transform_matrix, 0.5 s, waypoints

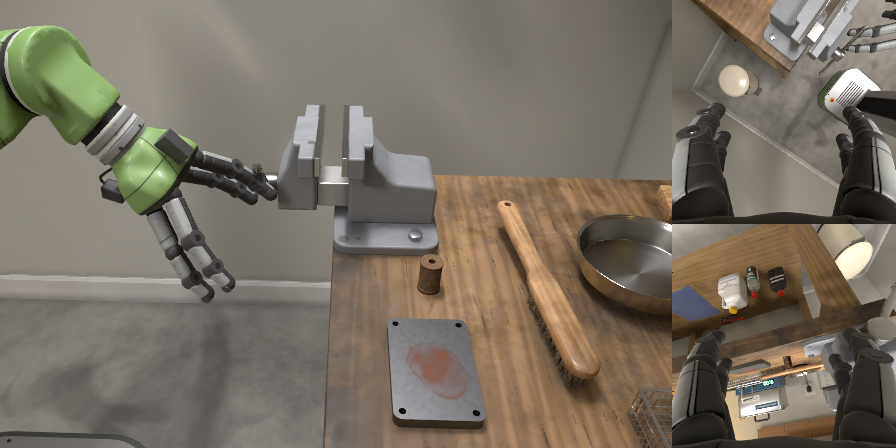R 473 31 947, 68 0 -74, 19 97 18, 126, tips 18 -74 147, 18 74 146, -18 65 150, -18 -74 147. L 533 345 1172, 13 -17 -98, -82 -57 -1, 126, tips 18 74 147, 18 -74 147, -18 -74 147, -18 74 147. Camera 595 -473 1330, -2 81 -59, 100 3 1
right matrix: -0.711 0.190 0.677 0.473 0.261 0.965 0.003 0.031 -0.653 0.179 -0.736 0.947; gripper: 0.126; thumb: 0.018 -0.074 0.147; index: 0.018 0.074 0.146; middle: -0.018 0.065 0.150; ring: -0.018 -0.074 0.147
left matrix: 0.559 -0.819 0.129 0.533 -0.801 -0.574 -0.170 0.345 0.213 -0.008 -0.977 1.172; gripper: 0.126; thumb: 0.018 0.074 0.147; index: 0.018 -0.074 0.147; middle: -0.018 -0.074 0.147; ring: -0.018 0.074 0.147

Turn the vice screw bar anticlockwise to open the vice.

right matrix: -0.708 0.216 0.672 0.463 0.295 0.956 0.003 0.124 -0.641 0.200 -0.741 0.958; index: 0.018 0.080 0.144; middle: -0.018 0.071 0.148
left matrix: 0.562 -0.817 0.129 0.531 -0.800 -0.576 -0.169 0.348 0.212 -0.008 -0.977 1.172
